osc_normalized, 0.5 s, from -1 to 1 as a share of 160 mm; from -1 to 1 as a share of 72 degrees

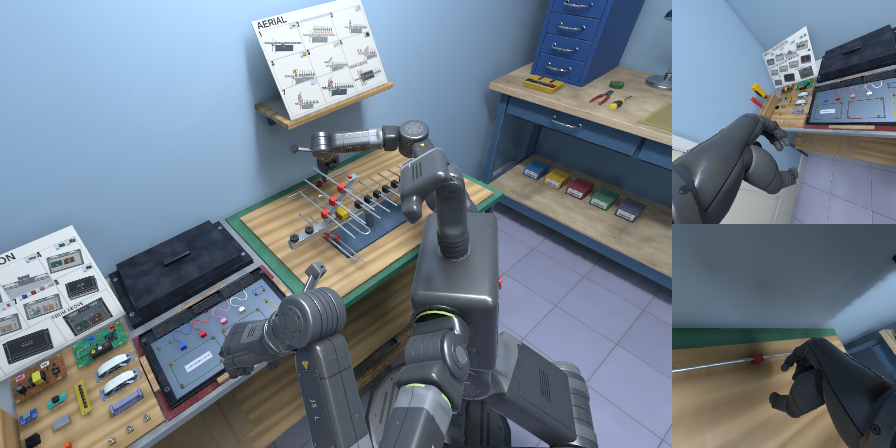R 548 -530 897, 0 0 -100, 19 -98 0, 23, tips 15 21 125, 16 73 125, 6 44 74, -10 40 66, -21 39 59. L 365 358 1124, 10 1 -100, -99 -9 -10, 35, tips 15 -22 124, 23 -72 125, 6 -72 125, -10 -40 66, -21 -39 60. Base. Camera 94 641 1739, 26 -71 -66, -95 -29 -6

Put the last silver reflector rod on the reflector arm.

[0.240, -0.185, -0.110, 0.001, 0.001, -0.193, 0.53, 0.000, 0.000, 0.000, 0.000, 0.000, 0.000, 0.000, 0.000, 0.000, 0.000, 0.000, 0.000, 0.000, 0.000, 0.000, 0.002, 0.000, -0.001, 0.000, 0.000, 0.000, 0.27, 0.000, 0.000, 0.000, 0.000, 0.000, 0.000, 0.000, 0.000, 0.000, 0.000, 0.000, 0.000, 0.000, 0.000, 0.000, 0.000, 0.000, 0.000]
